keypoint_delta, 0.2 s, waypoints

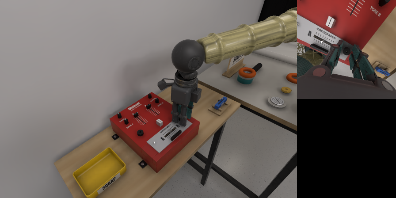R 91 469 443, 0 100 0, 55 0 83, 30. Camera 564, -4 65 76, 100 6 0

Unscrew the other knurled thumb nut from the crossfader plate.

R500500500499499502502499499
